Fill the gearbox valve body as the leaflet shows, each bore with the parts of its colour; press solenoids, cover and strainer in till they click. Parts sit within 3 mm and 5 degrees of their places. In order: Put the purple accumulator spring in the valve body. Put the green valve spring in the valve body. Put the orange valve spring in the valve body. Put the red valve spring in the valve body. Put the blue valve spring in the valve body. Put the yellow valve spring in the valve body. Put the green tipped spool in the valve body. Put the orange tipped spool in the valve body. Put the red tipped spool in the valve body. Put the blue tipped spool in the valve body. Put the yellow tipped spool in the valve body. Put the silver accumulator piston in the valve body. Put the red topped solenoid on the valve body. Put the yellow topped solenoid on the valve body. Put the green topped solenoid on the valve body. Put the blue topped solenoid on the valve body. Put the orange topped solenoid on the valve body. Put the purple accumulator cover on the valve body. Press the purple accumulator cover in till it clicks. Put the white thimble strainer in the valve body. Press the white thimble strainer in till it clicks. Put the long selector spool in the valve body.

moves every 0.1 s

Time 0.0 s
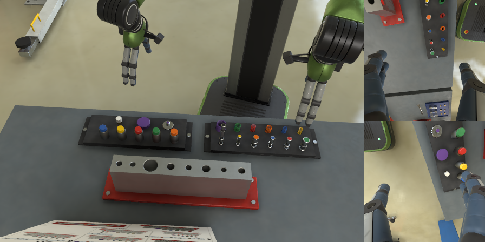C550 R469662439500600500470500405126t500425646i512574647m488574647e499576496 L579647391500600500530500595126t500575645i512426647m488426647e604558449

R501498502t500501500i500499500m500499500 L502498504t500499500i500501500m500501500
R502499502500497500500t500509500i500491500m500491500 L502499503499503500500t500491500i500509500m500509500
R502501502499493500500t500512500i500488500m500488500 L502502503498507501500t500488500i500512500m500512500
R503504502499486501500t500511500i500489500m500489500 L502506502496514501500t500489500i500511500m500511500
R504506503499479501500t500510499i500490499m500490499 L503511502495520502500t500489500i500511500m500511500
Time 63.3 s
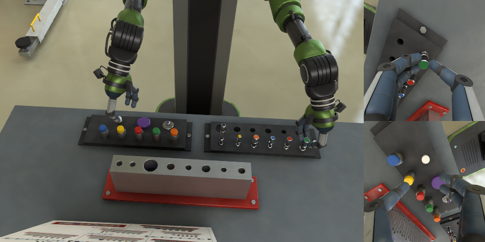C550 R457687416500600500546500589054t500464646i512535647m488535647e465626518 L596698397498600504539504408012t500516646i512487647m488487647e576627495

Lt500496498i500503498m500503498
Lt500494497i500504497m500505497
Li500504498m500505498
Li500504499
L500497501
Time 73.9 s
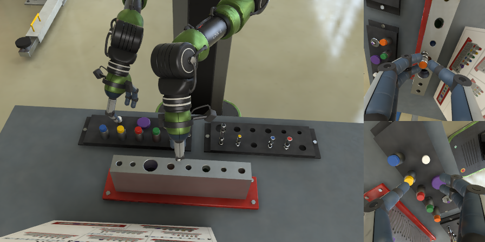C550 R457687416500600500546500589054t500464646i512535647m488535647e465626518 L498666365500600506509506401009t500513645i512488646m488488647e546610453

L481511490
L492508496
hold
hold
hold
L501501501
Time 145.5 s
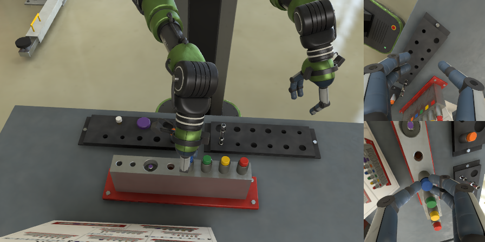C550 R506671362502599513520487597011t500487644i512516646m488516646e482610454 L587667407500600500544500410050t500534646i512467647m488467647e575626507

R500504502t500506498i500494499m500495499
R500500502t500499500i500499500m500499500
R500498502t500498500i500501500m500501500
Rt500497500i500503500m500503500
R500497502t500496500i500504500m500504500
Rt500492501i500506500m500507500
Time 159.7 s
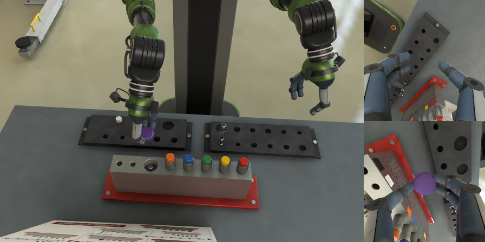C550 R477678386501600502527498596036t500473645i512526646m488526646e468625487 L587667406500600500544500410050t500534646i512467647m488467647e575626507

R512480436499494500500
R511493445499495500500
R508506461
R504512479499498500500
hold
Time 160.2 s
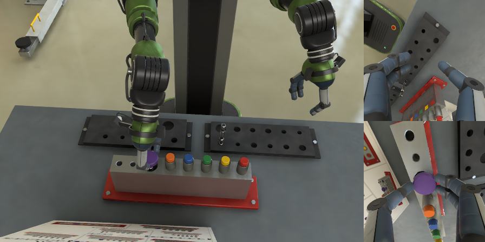C550 R481675365500600502521498598036t500473645i512526646m488526646e471618466 L588667406500600500544500410050t500534646i512467647m488467647e575626508

R500504499
hold
hold
hold
hold
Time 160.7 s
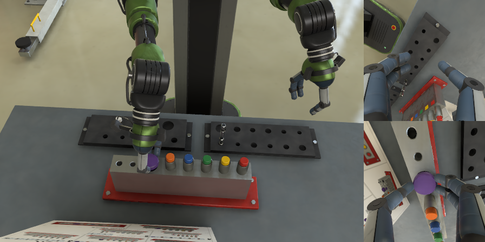C550 R481677364500600502520498598036t500473645i512526646m488526646e471618466 L587667406500600500544500410050t500534646i512467647m488467647e575626508

hold
R499500502
R499502502
R499504501
R499504501
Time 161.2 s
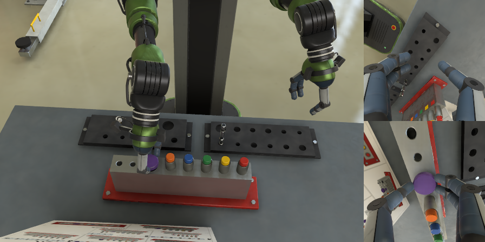C550 R481678364500600502520498598036t500473645i512526646m488526646e471618466 L587667406500600500544500410050t500534646i512467647m488467647e575626508

R500503501
R500502501
hold
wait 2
R500500501t500509498i500492498m500493498
R500501501t500503499i500497499m500497499
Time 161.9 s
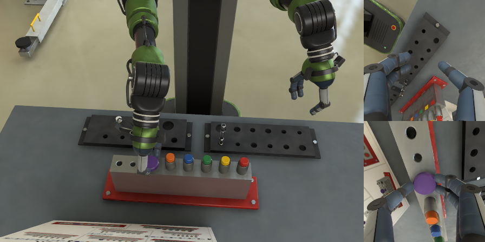C550 R481679364500600502520498598036t500473645i512526646m488526646e471618466 L587667406500600500544500410050t500534646i512467647m488467647e575626508

Rt500499500i500501500m500501500
Rt500498500i500502500m500502500
Rt500497500i500503500m500503500
Rt500496500i500504500m500504500
Rt500493500i500508500m500507500
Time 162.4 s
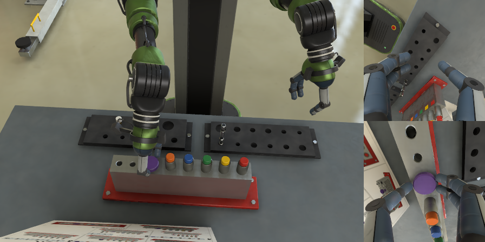C550 R481679364500600502520498598042t500470645i512528647m488529646e471618466 L587667406500600500544500410050t500534646i512467647m488467647e575626508

hold
R499499501t500496501
R499495501i500502500
R499491501
R500487503
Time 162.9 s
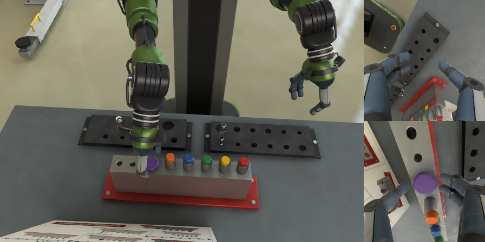C550 R481678364500600502520498598055t500463646i512535647m488535646e471618466 L587667406500600500544500410050t500534646i512467647m488467647e575626508

R501485506
R504488516
R506493525
R506499527
R504504521
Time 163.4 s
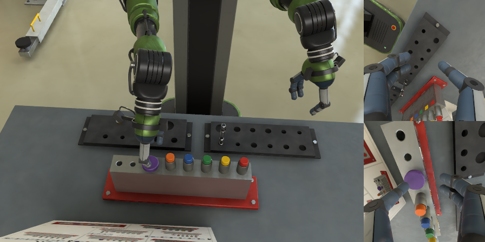C550 R482674371500600501520499598055t500463646i512535647m488535646e471621472 L587667406500600500544500410050t500534646i512467647m488467647e575626508

R502508512
R501511505
R500510501
R500510501
R500511502
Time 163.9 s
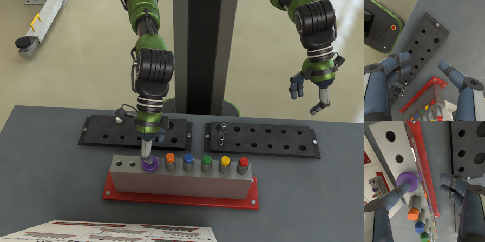C550 R483676373500600500521500598053t500465645i512535647m488535646e471622475 L587667407500600500544500410050t500534646i512467647m488467647e575626507

R500511503
Rt500497501
hold
Rt500496501
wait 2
R500498503t500506501i500492500m500493500
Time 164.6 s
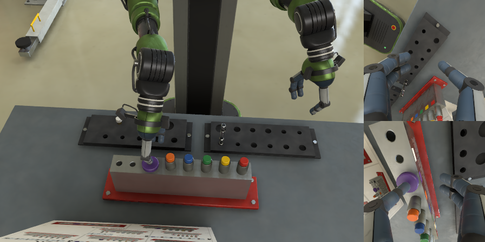C550 R483677373500600499521501598053t500465644i512535647m488535646e470622475 L587667407500600500544500410050t500534646i512467647m488467647e575626507

R498487506t500511501i500488500m500489500
R487485521504501499500i500488500m500488501
R475488537502503499500t500501500i500498500m500499500
R465502553502506499500t500505498i500495499m500495499
R461514558501507500500t500502500i500499500m500498500
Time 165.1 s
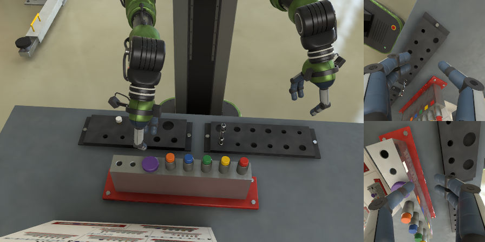C550 R477674382501600502523498597035t500473645i512525647m488526646e468624484 L588667406500600500544500410050t500534646i512467647m488467647e575626507

R461524558502508500500t500508499i500494499m500494499
R462529556502508500500t500510497i500492498m500492498
R463532555502508500500t500501500i500499500m500499500
R463534554501508500500t500497501i500502501m500502501
R465535553501507500500
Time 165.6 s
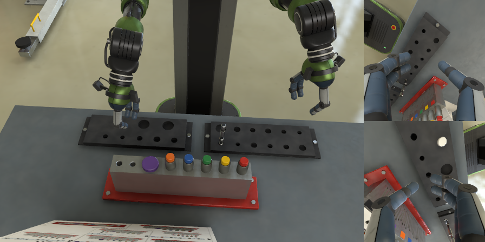C550 R462684403502600504533496594021t500481644i512519645m488519645e465627506 L587667406500600500544500410050t500534646i512467647m488467647e575626507

R467534550501506500500
R475531539
R483526526
R491517513500501501500
R496508505
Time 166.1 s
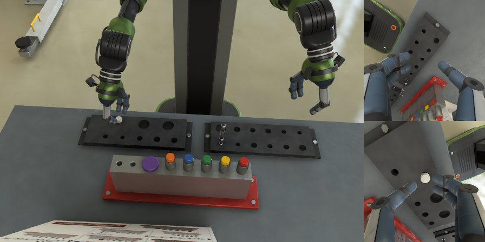C550 R450697420502600505539495592028t500477645i512522647m488522647e467626518 L587667407500600500544500410050t500534646i512467647m488467647e575626507

hold
hold
hold
hold
hold
hold
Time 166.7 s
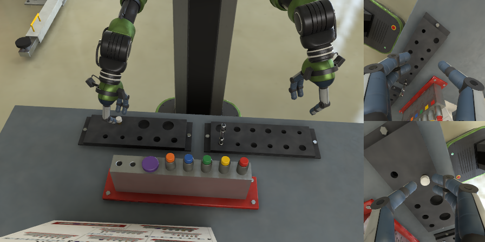C550 R450698420502600505540495592028t500477645i512522647m488522647e467626518 L587667406500600500544500410050t500534646i512467647m488467647e575626507

R501500500
hold
hold
hold
R500504502t500503500i500496500m500496500
R499509502t500504500i500495500m500495500
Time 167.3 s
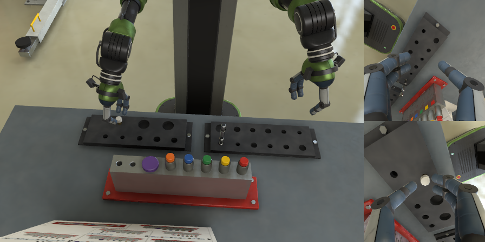C550 R450699420502600505540495592025t500478645i512521647m488521647e467626518 L587667406500600500544500410050t500534646i512467647m488467647e575626507

R499511502i500495500
R499510501t500504500i500495500m500495500
R500506501t500504500i500495500m500495500
Rt500504500i500495500m500495500
Rt500504500i500495500m500495500
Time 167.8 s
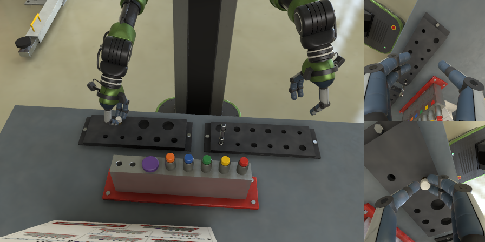C550 R450702420502600505540495592013t500484645i512514647m488514647e467626517 L587667406500600500544500410050t500534646i512467647m488467647e575626507

Rt500502500i500495500m500495500
Rt500501500i500499500m500499500
Rt500504498i500497498m500497498
Rt500505498
Rt500506498i500496498m500495498
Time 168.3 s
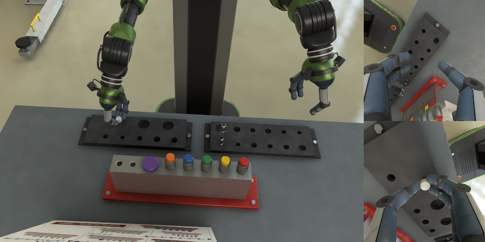C550 R450702421502600505540495592010t500485645i512512646m488513646e467626517 L587667406500600500544500410050t500534646i512467647m488467647e575626507

hold
R500498501
R500493501i500496499
R500484501
R502473495500500499500
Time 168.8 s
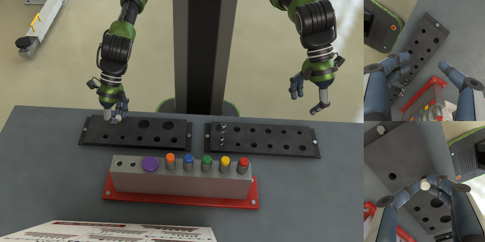C550 R450699420502600505540495592010t500485645i512512647m488513647e467626518 L587667406500600500544500410050t500534646i512467647m488467647e575626507

R505461485500499499500
R510455471500497499500
R514455459500495500500
R516460451500494500500
R518464446500494500500
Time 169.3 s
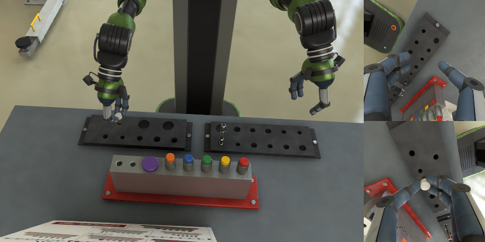C550 R455682406502600505535495594010t500485645i512512647m488513647e465627508 L587667406500600500544500410050t500534646i512467647m488467647e575626507

R519468444500494500500
R520471443500493500500
R520474442500493500500
R520477441500493500500
R520482441500494499500
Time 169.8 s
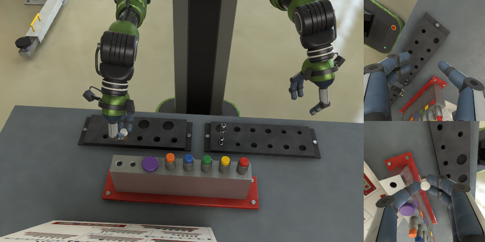C550 R463672382501600505526494596010t500485645i512512647m488513646e465624484 L587667406500600500544500410050t500534646i512467647m488467647e575626507

R520488442499494499500
R517497451
R512506465499497500500
R507510481
R503507492
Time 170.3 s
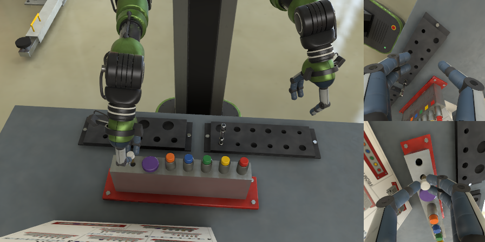C550 R469672365501600506521494598010t500485645i512512647m488513646e467618466 L587667406500600500544500410050t500534646i512467647m488467647e575626508

hold
hold
hold
hold
R500501501
R500503501
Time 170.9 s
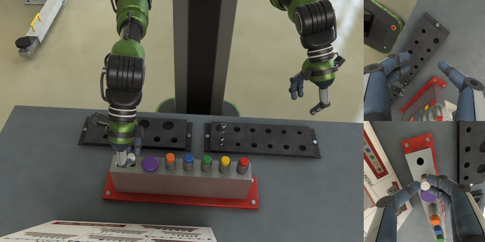C550 R469673365501600505521495598010t500485645i512512647m488513646e467618466 L587667406500600500544500410050t500534646i512467647m488467647e575626508

R500505501
R500507501
R500509501
R500510501
R500510501
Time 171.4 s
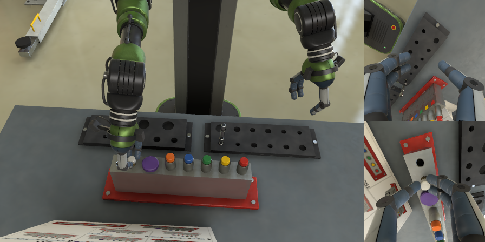C550 R469677365501600505521495598010t500485645i512512647m488513646e467618466 L587667406500600500544500410050t500534646i512467647m488467647e575626508

R500508501
R500505501
hold
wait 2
R500500501t500502499i500498499m500498499
R500501501t500501500i500499500m500499500
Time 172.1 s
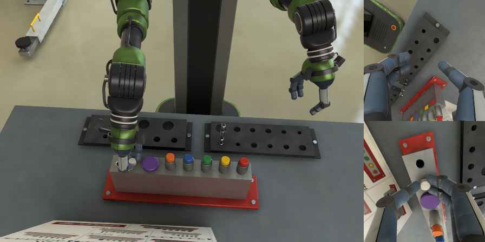C550 R469678365501600505521495598010t500485645i512512647m488513647e467618466 L587667406500600500544500410050t500534646i512467647m488467647e575626508

Rt500498500i500502500m500502500
Rt500497500i500503500m500503500
Rt500496500i500504500m500504500
Rt500493500i500509500m500508500
Rt500495500i500507500m500506500
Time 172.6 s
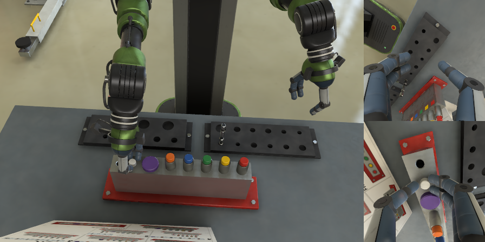C550 R469679365501600505521495598017t500481645i512515647m488516647e467618465 L587667406500600500544500410050t500534646i512467647m488467647e575626508

hold
hold
R499496501
R499492501
R500488502
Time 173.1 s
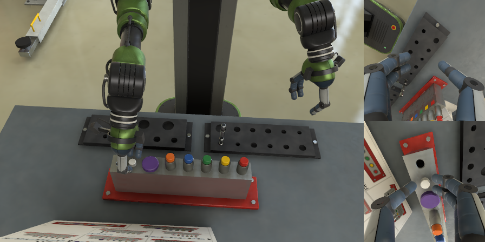C550 R469678365501600505521495598027t500477645i512521647m488521647e467618466 L587667406500600500544500410050t500534646i512467647m488467647e575626508

R501486504
R502488510
R503492516
R504498518
R503503514
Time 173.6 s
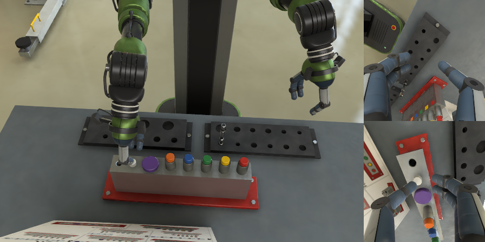C550 R470674369501600505521495598027t500477645i512522647m488521647e467620470 L587667406500600500544500410050t500534646i512467647m488467647e575626508

R502508509
R500511504
R500511501
R500511501
R500511503
